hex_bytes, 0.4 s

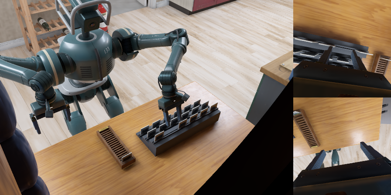R -336 767 703, 0 100 0, -82 0 -58, 110. L 154 867 836, 20 94 -29, -82 -1 -58, 59. Base. Camera 1772, 2 66 75, 100 -3 0

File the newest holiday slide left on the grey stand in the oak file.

8008008008008008000008382AA7F480F7FC7F8768800800800
